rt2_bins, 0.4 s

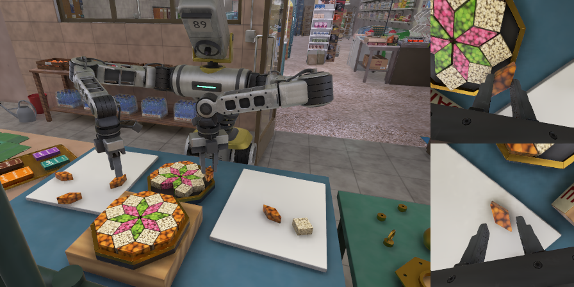R 455 -181 71, 0 0 -100, 58 82 0, 43. L 360 99 75, 0 0 -100, -56 83 0, 26. Base. Camera 1028 348 518, -85 -29 -44, -32 95 0

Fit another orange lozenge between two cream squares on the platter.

0 128 127 125 128 128 127 155 128 126 125 128 128 128 201 128 128 128
